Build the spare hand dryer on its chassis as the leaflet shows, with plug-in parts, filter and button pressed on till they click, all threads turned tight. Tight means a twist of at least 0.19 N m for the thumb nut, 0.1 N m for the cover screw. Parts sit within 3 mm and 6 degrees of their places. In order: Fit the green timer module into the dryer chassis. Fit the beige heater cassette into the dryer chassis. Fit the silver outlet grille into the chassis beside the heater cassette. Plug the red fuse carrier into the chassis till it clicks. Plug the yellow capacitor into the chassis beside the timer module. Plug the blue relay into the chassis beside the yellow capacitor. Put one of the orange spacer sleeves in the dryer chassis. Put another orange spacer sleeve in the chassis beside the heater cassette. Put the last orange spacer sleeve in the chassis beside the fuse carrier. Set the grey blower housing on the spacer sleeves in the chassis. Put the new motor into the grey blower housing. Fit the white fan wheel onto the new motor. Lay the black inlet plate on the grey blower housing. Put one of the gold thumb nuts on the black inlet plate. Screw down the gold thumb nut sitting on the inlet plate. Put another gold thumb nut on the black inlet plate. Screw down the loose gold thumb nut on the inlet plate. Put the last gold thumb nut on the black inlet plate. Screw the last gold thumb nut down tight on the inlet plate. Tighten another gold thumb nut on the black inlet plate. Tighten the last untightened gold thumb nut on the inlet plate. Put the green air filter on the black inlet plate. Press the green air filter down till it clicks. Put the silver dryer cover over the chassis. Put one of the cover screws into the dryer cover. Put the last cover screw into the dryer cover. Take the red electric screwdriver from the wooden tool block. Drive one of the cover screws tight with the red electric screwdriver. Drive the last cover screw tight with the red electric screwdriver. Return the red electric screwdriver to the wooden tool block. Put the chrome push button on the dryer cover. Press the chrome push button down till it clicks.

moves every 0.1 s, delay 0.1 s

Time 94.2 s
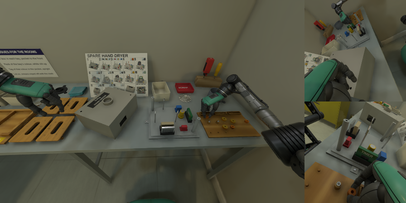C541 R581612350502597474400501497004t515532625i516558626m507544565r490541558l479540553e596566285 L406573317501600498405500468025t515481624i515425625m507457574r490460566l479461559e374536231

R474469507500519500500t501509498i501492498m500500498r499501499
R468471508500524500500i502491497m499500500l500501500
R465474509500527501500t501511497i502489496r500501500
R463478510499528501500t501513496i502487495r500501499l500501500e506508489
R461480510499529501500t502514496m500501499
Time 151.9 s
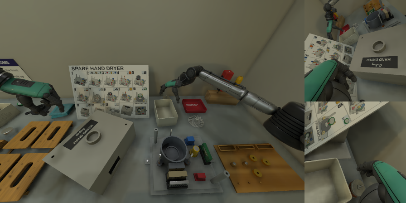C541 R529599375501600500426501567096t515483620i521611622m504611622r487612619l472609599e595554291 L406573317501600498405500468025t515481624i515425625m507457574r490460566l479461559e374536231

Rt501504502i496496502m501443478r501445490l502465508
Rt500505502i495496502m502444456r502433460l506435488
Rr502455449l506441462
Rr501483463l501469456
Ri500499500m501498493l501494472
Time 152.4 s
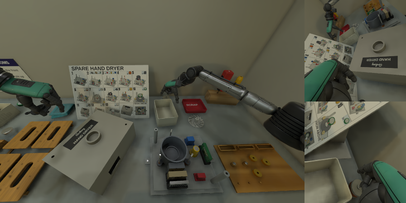C541 R529599375501600500426501567074t515488623i515606623m506546585r489541584l477545590e595554291 L406573317501600498405500468025t515481624i515425625m507457574r490460566l479461559e374536231

Rm500499494r501500494l502500489
Rr501501495l501500495
Rm500500497l501500498
hold
hold
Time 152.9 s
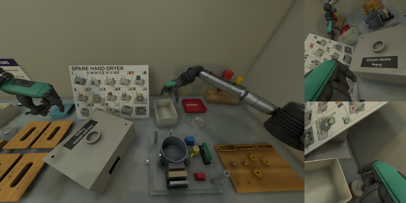C541 R529599375501600500426501567071t515488623i515605623m506544574r490541566l479539560e595554291 L406573317501600498405500468025t515481624i515425625m507457574r490460566l479461559e374536231

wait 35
R500500502500501500500t501511502i500488502
R500500504500502500500t501516502i500483502
R499500506501503499500t500509502i500491502l500500499
R499500507501504499500t500515501i500486501m500500498r500500498l500500498
R499500508500504500500t500502500i500497500m500499500r500499500l501500500
R499500510500505500500t500500499i500499499m500500501r500500501l500500501
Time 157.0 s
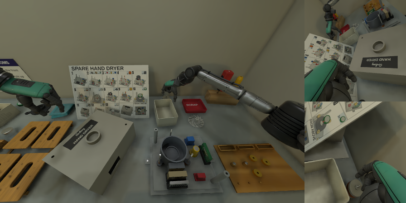C541 R528599378502600501430501571045t515505625i515587626m506544573r490541565l478539559e592554293 L407573317501600498405500468025t515481624i515425625m507457574r490460566l479461559e374536231

R498500512500506500500t500498499i500502499m500500501l500500501
R499501513500507500500t500512500i501488500m500500498r500500498l500500499
R498501513501507500500t500501500i500501500m500501500r499500500l501500500
R499501513501507500500m500500501
R498500512500506500500m500500501r500500501l500500501
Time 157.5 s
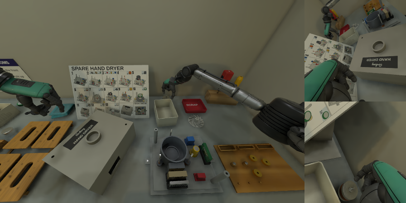C541 R528600384502600501438501578037t515510625i516581626m506543573r490540565l479539559e588554295 L407573317501600498405500468025t515481624i515425625m507457574r490460566l479461559e374536231

R499500510500505500500
R499500508501504500500
R500501507501504500500
R499500505500503500500
R499500504
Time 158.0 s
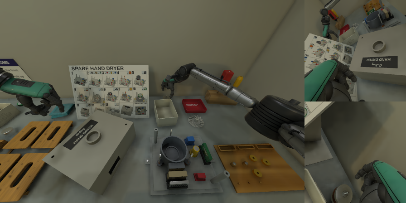C541 R527600390502600501445500584047t516505625i515589625m506543574r490540566l479539560e583553297 L406573317501600498405500468025t515481624i515425625m507457574r490460566l479461559e374536231

R500500502500501500500
hold
hold
Rt500502500i500497500
hold
Rt500512500i500488500m500500498r500500498l500500498
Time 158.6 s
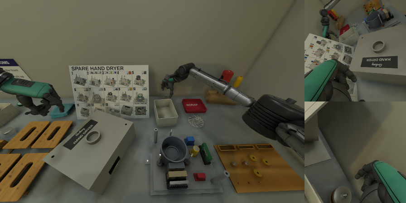C541 R527600390502600501447500585045t516505625i515587625m506543574r490540566l479539560e582553297 L406573317501600498405500468025t515481624i515425625m507457574r490460566l479461559e374536231

Rt500503500i500498500m500501500r499500500l501500500
Rt500509500i500491500m500500499r500500499l500500499
Rt500497500i500504500m500500501r500500501l500500501
R500501500
R500508500
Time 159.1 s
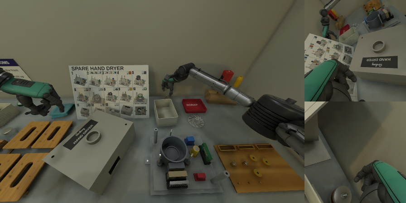C541 R527600390502600501447500584033t515513625i515579626m506544573r490540565l478539559e582553297 L406573317501600498405500468025t515481624i515425625m507457574r490460566l479461559e374536231

R500516499
R501521499
R501521499e499505499
R500518499
R500511500
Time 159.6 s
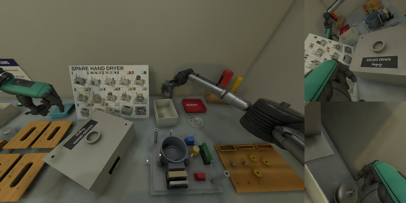C541 R527610390502600501446501584040t515509625i515584625m506544574r490540566l478539560e581556297 L406573317501600498405500468025t515481624i515425625m507457574r490460566l479461559e374536231

R500506499
hold
hold
hold
Rt500504500i500495500
hold
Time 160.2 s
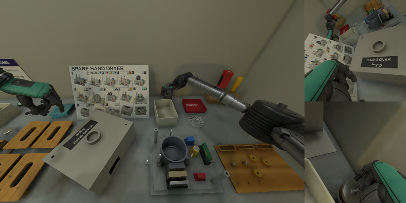C541 R527612390502600501446500584040t515509625i515584625m506544574r490540566l478539560e581557297 L406573317501600498405500468025t515481624i515425625m507457574r490460566l479461559e374536232

Rt500504500i500495500
Rt500504500i500495500
Ri500495500
Rt500503500i500495500
Rt500500499i500499500
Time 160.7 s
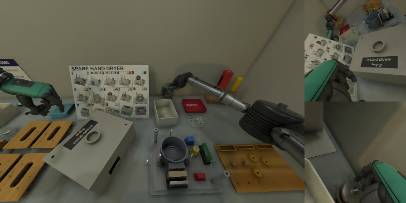C541 R527612390502600501446500584031t515514625i515576626m506544574r490540566l478539560e581557297 L407573317501600498405500468025t515481624i515425625m507457574r490460566l479461559e374536231

Rt501515498i502484497m500500499r500500499l501500499
Rt502531492i504470491m500500497r500500497l501500497
Rt503542486i505460484
Rm500500497r500500497l501500497
Rt504542485i504459483m500500497r500500497l501500497
Rm500500497
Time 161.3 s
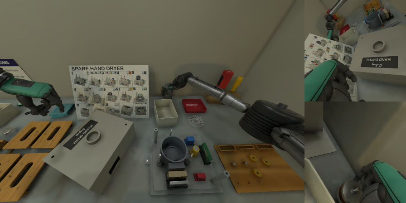C541 R527612390502600501446500584027t514517624i518575625m506544570r490540562l479539556e581557297 L406573317501600498405500468025t515481624i515425625m507457574r490460566l479461559e374536231

Rt506541486m500500497r500500497l500500498
Rt507541486m500500497r500500497l500500498
R500493500
R500483499m500500497r500501498l500501498
R500467496
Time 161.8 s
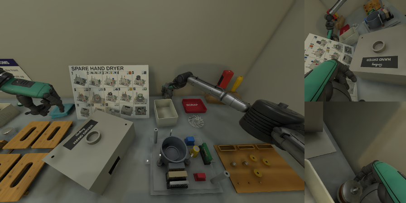C541 R527609390502600500447501584027t516517624i516575625m506544566r490540558l479539553e582556296 L406574317501600498405500468025t515481624i515425625m507457574r490460566l479461559e374536231

R500452491
R501448482t505542485m500501498r499501499l500501499
R501451473
R501466469e525487490
R501485473r500501499l500501499e520493490
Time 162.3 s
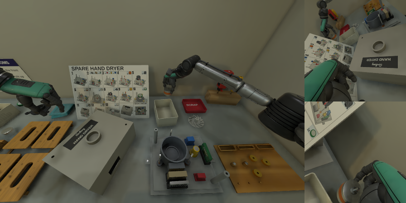C541 R527587380502600502447500585028t516517624i516575625m506545563r490541557l478541551e593548294 L406573317501600498405500468025t515481624i515425625m507457574r490460566l479461559e374536231

R501499482e512499493
hold
hold
R499499500
hold
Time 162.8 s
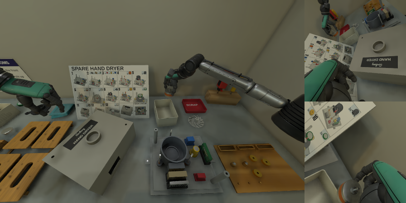C541 R528587375502600501447500585028t516517624i516575625m506545563r490542556l478542551e596548291 L406574317501600498405500468025t515481624i515425625m507457574r490460566l479461559e374536231

hold
hold
B494503500
B482507500
B470512500
B459516500
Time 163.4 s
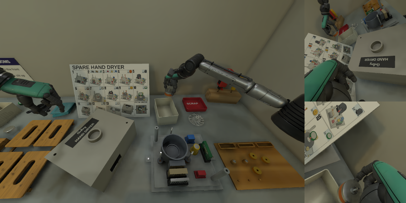C541 R528588375501600500447501585028t516517624i516575625m506545563r490542556l478542551e596548290 L406574316501600498405500468025t515481624i515425625m507457574r490460566l479461559e374536230

B452520500
B447522500
B447522499
B449521499
B454519500
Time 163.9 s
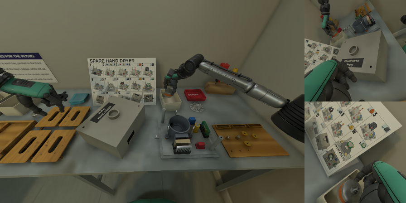C541 R528587375502600501447500585028t516517624i516575625m506545563r490542556l478542551e596548292 L407574317501600499405500468025t515481624i515425625m507457574r490460566l479461559e375536232

B461515500
B472511500
B484506500
R502501504499500500500
R501502504
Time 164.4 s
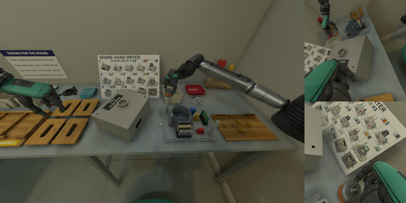C541 R528586376502600501447500585028t517517624i516575625m506545563r490542556l478542551e596548293 L407573317501600499405500468025t515481624i515425625m507457574r490460566l479461559e375536232

hold
hold
hold
hold
hold
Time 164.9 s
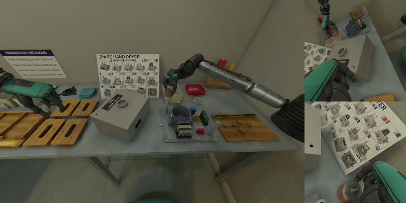C541 R528587375502600501447501585028t517517624i516575625m506545563r490542556l478542551e596548292 L407573317501600498405500468025t515481624i515425625m507457574r490460566l479461559e374536232

hold
hold
hold
R500488498
R502477495
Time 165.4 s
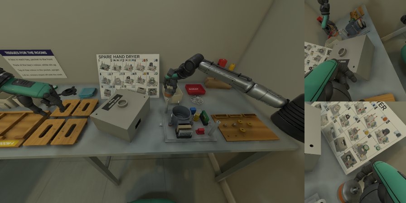C541 R528587375502600500447501585028t517517624i516575625m506545563r490542556l478542551e596548292 L406574317501600498405500468025t515481624i515425625m507457574r490460566l479461559e374536231

R508470483
R513472469
R518486459
R521503452
R521518453
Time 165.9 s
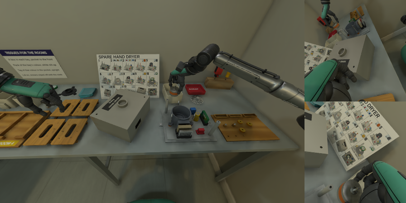C541 R535577359502600501447500585028t517517624i516575625m506545563r490542556l478542551e609546282 L406574317501600498405500468025t515481624i515425625m507457574r490460566l479461559e374536232

R518524458e530500465
R512524470
R507519481
R503511491
hold
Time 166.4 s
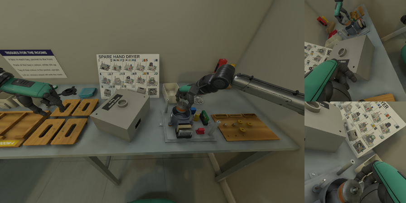C541 R541587345502600501447500585028t517517624i516574625m506545563r490542556l478542551e618546271 L406573317501600498405500468025t515481624i515425625m507457574r490460566l479461559e374536231

hold
hold
R501500501
R502503502500500499500
R502510501
R501516500
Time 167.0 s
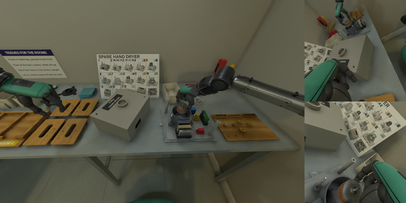C541 R541589346503600501447501585028t517517624i516575625m506545563r490542556l478542551e618547270 L406573317501600498405500468025t515481624i515425625m507457574r490460566l479461559e374536231

R500520499
R500520499
R500518500
R500515500
R500508500
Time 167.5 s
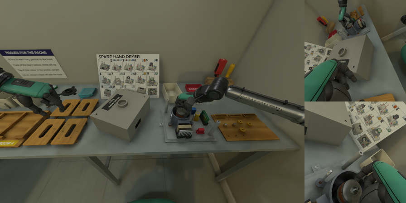C541 R542600346503600501447501585028t517517624i516575625m506545563r490542556l478542551e618550270 L406573317501600498405500468025t515481624i515425625m507457574r490460566l479461559e374536231

R500502499
hold
hold
hold
R500499500
R500500500
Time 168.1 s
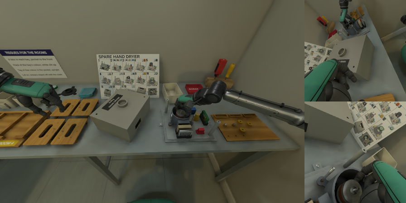C541 R542601346503600501447501585028t517517624i516575625m506545563r490542556l478542551e618550269 L406573317501600498405500468025t515481624i515425625m507457574r490460566l479461559e374536231

R500502500
R500503499
R500504499
R500504500
R500504500t503542485r500501500
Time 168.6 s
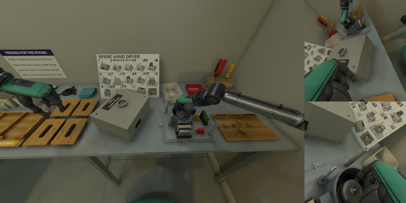C541 R542603346503600501447501585028t517517624i516575625m506545563r490542556l478542551e618551269 L406573317501600498405500468025t515481624i515425625m507457574r490460566l479461559e374536231

R500503500
R499502500
hold
R500500499
hold
hold
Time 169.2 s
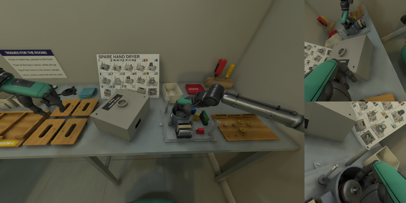C541 R542605346503600501447501585028t516517624i516575625m506545563r490543556l478542551e618552270 L406573317501600498405500468025t515481624i515425625m507457574r490460566l479461559e374536231

R500501500t503532491i503468490
R500502500t501511498i501488498
Rt500499500i500501500
Rt500499500i501501500
Rt500499500i501502500
R501501499t500498500i501503500
R501496499t500494499i500506500m500500502r500499501l500499501
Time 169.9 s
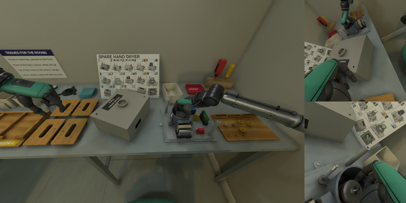C541 R542605346503600501447501585029t516516625i516576626m506545563r490543556l478542551e618552270 L406573317501600498405500468025t515481624i515425625m507457574r490460566l479461559e374536232

R500491499i500508500m500499506r500497503l501497503
R500486500t499494499i499508499m500498507r500498506l500499504
R500483500i499509499m500499507r500500505l500499503
R500482500t498493500i499509499m500500505r500500504l501500505
R500482500t498493500i499509500m500501504l501499504
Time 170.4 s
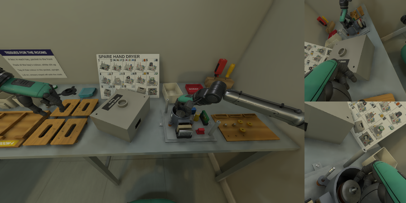C541 R542600346503600501447501585030t516516624i515579625m506543571r490541562l478540555e618550270 L406573317501600498405500468025t515481624i515425625m507457574r490460566l479461559e374536231

R500481499t499497500i500503500r500500502l501500504
R500480500t500502500i500495500r500500502l500500502
R500486500t500503500i500494500m500500501r500500502
Rt500503500i500495500r500500502
hold
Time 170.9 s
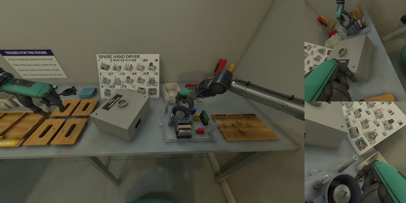C541 R542591346503600501447501585035t515513624i515581625m506544574r490540565l479539559e618548270 L406573317501600498405500468025t515481624i515425625m507457574r490460566l479461559e374536231

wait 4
R500500500
hold
hold
R505491505500503500500t500504500i500495500
R510484511500509500500
R520488523500518500500i500495500e497493506
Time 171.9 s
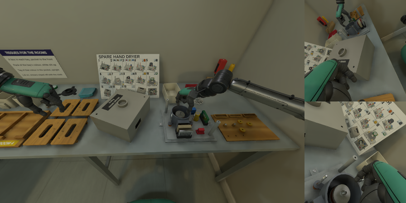C541 R542590346503600501448501586032t515514624i515579625m506544574r490540566l479539559e618548270 L406573317501600498405500468025t515481624i515425625m507457574r490460566l479461559e374536231

R530498534500526500500t500504500i500496500
R536507540500531500500
R536513540500532500500t501504500i501495500m500500499
R535518540500532500500t502517497i502483496m500500497r500500498l500500498
R535520539501531500500t500503500i500497500m500499500r500499500l501500500
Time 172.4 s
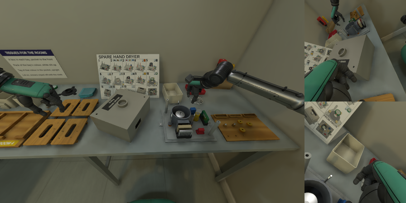C541 R557590363502600499492501600023t515520624i515572625m506544574r490540566l479539559e615548275 L406573317501600498405500468025t515481624i515425625m507457574r490460566l479461559e374536231

R535522539501531499500t500497501i499505501m500500501r500500501l500500501
R535523538501531499500r500500501
R534524538501530499500e471505525
R532523536501528499500
R525518529501523499500
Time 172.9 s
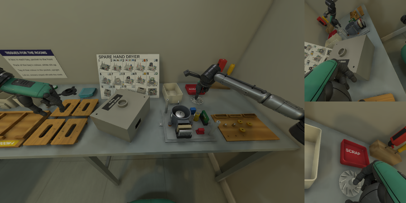C541 R577602386501600499551501586022t515521625i515572626m506544574r490540566l478539560e599552289 L406573317501600498405500468025t515481624i515425625m507457574r490460566l479461559e374536231

R517513519501516499500
R509506509501509499500
hold
hold
R500500500
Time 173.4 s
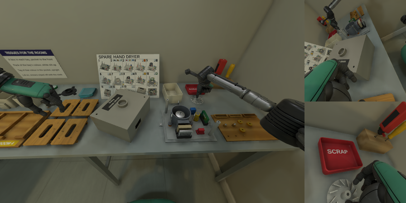C541 R584607393501600499568500573022t515521625i515572626m506544574r490540566l478539560e592553293 L406574317501600498405500468025t515481624i515425625m507457574r490460566l479461559e374536231

hold
R500502500t500505500i500497500
R500508499t500508500i500494500
R500514499
R500515500t500506500i500494500
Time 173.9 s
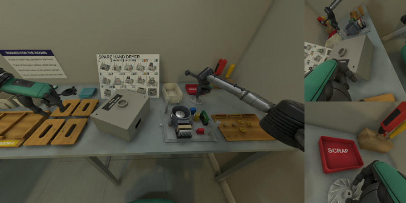C541 R584609393501600499568500573015t515526625i515569626m506544574r490540566l478539560e592554293 L406574317501600498405500468025t515481624i515425625m507457574r490460566l479461559e374536232

R501512500t500505500i500494500
R501507499t499505500i500494500
R500502499t499505500i500494500
Rt500502499i500498499
Rt501509497i501491497m500500499r500500499l501500499
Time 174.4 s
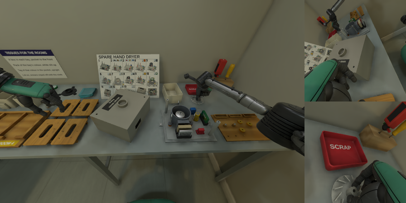C541 R584613393502600499568499573006t515532625i515562626m506544574r490540566l478539560e591556293 L406574317501600498405500468025t515481624i515425625m507457574r490460566l479461559e374536232

Rt502517494i503483494m500500497r500500497l501500497
Rt503522492i504479492
Rm500500497r500500497l501500497
Rt502521492i503480492m500500497r500500497l500500498
Rt502518494i502482493m500500497r500500497l500500498
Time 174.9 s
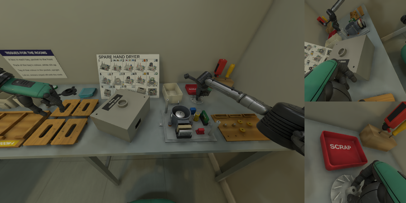C541 R584613393502600499568499573003t515534624i517560625m506544570r490540562l479539556e591556293 L406574317501600498405500468025t515481624i515425625m507457574r490460566l479461559e374536232

Rt501511496i501489496m500500497r500500497l500500498
Rt501509497i502491497m500500497r500500497l500501498
Ri501491497m500500497l500501498
Rm500500497r500501498l500501498
Rm500500497l500501498
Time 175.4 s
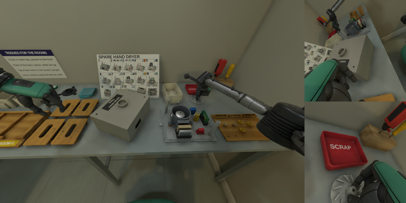C541 R584613393502600499568499573004t515533624i516561625m507544566r490540559l479540553e591556293 L406574317501600498405500468025t515481624i515425625m507457574r490460566l479461559e374536231

hold
Rm500501498r499501499l500501499
hold
hold
Rr500501499
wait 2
R500488500
R500475501
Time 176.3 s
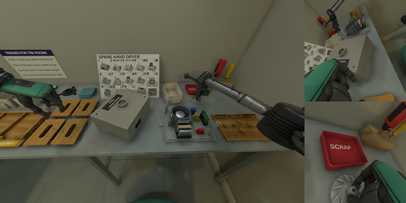C541 R584613393502600499568500573005t516533624i515561625m507545563r490542556l478542551e591555293 L406574317501600498405500468025t515481624i515425625m507457574r490460566l479461559e374536231

R500459501
R497451497e509480499
R485457483
R472470468500500500500t501511497i502489497r500501499
R464479460t501513496i502487496
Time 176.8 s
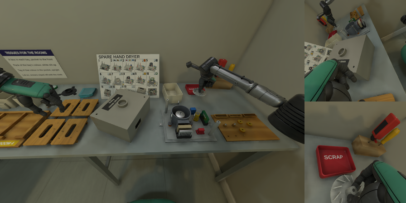C541 R580593388501600500568499573005t516533624i515561625m507545563r490542556l478542551e598548290 L406574317501600498405500468025t515481624i515425625m507457574r490460566l479461559e374536231

R462483457t501515496i502485495
R461486456t502517495i503483494
R461488456t502519494i503481493e506498496
R461491456t502520492i504479491e502498499
R461493456e498500501
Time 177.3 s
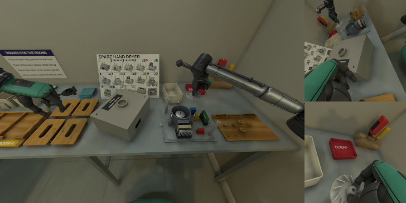C541 R560584365502600501568498573003t516535624i515560625m507545563r490543556l478542551e603548287 L407573317501600498405500468025t515481624i515425625m507457574r490460566l479461559e374536232

R461496457i504479492
R464500460
R472507470
R482510481e496502503
R491508491t503516495i501482493e499498502
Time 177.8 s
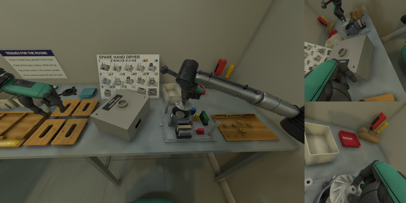C541 R543584347502600501568498573003t515535624i518560626m507545563r490543556l478542551e600550289 L407574317501600498405500468025t515481624i515425625m507457574r490460566l479461559e374536232

R498503497t503510498i500488496
Rt503508498i499490497
Ri500491497
hold
R500500500501500500500
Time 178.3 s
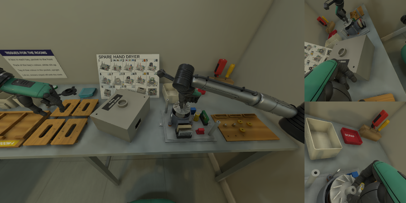C541 R541586345502600500568499573004t517534625i515560625m507545563r490543556l478542551e600549289 L406573317501600498405500468025t515481624i515425625m507457574r490460566l479461559e374536232

R500501499501500499500
R501505499
R500510499
R500512500
R500512500
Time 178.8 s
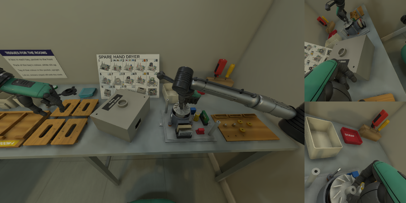C541 R541588345502600501568497573004t517534624i515560625m507545563r490543556l478542551e600550289 L406574317501600498405500468025t515481624i515425625m507457574r490460566l479461559e374536232

R500507500t500509497
R500502500501500500500
hold
hold
hold
